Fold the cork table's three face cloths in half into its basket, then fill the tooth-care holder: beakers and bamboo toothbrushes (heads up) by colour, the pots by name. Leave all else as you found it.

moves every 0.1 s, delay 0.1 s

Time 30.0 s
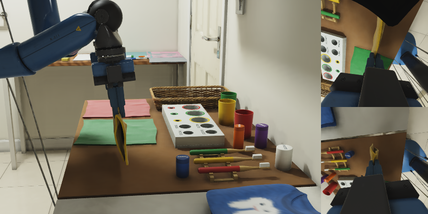C517 R477577476511599492402510481005e395547486 L468577520512599493403510480007e410548578

R500498500500500499500
hold
hold
hold
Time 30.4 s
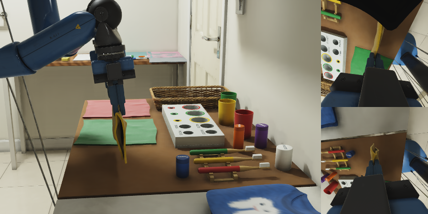C517 R477576476512599492403511480005e395547486 L468577520512599493403511480007e410548578

hold
hold
hold
hold
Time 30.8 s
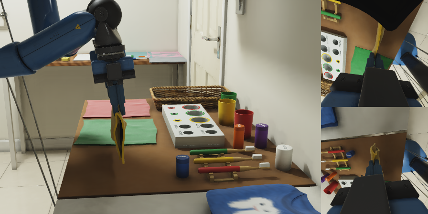C517 R477576476512599492403511480005e395547486 L468577520512599493403511480007e410548578

hold
R500500500
hold
hold
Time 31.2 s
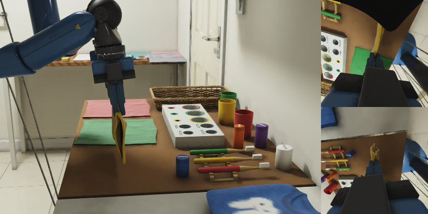C517 R477577476512599492403510480005e395547486 L468577520512599493403511480007e410548578

hold
hold
hold
hold
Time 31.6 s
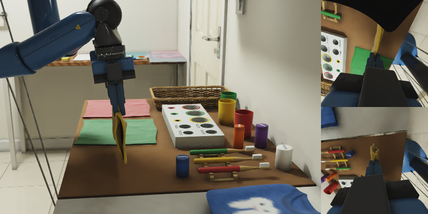C517 R477577476512599492403510480005e395547486 L468577520512599493403511480007e410548578

hold
hold
hold
hold
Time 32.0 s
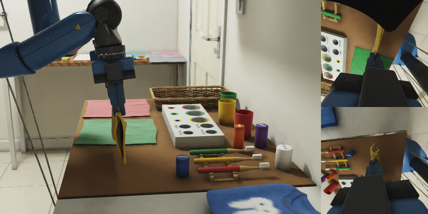C517 R477577476512599492403510480005e395547486 L468577520512599493403511480007e410548578

hold
hold
hold
hold
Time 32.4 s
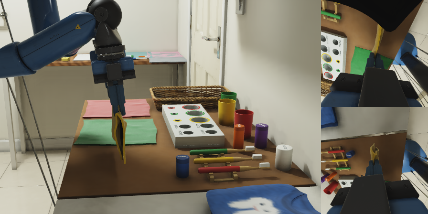C517 R477577476512599492403510480005e395547486 L468577520512599493403511480007e410548578

hold
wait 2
B501501503
B502503512
B503507523
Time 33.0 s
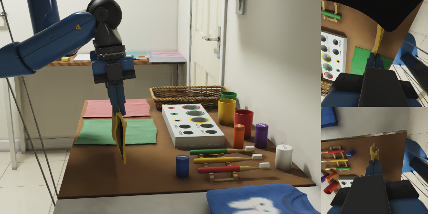C517 R477577477512599492403511480005e396547486 L468577520513599493403511479007e410548579

B504510533
B506513542
B507515551
B508518559
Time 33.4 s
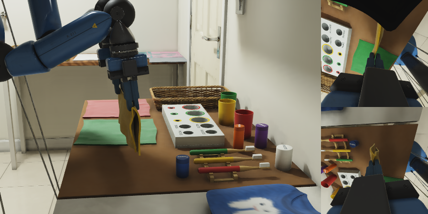C517 R486577491513599494405511471005e404547493 L473577534513599494405511470007e409548586

B509519565
B510521571
B510522575
B510523577
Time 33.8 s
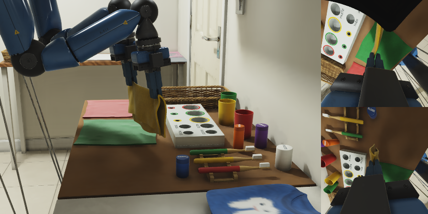C517 R501577529514599497414511450005e422547514 L479577567514599497414511450006e404548606

B510523578
B510523578
B510523576
B509522572
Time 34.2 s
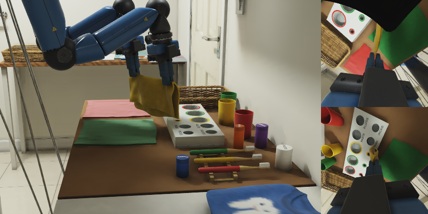C517 R507577566515599499426510433005e432547532 L477577599514599500427511433006e397548619

L499499500 B509520566
B508517560
B507515553
B506513544
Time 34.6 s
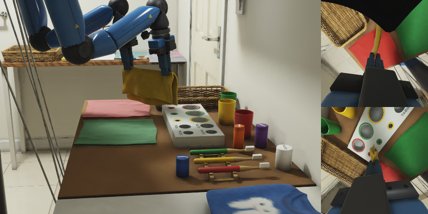C517 R504577606514599503443510418004e439547558 L467577632514599503444511418006e384548634

B505510535
B504507525
B502504515
hold
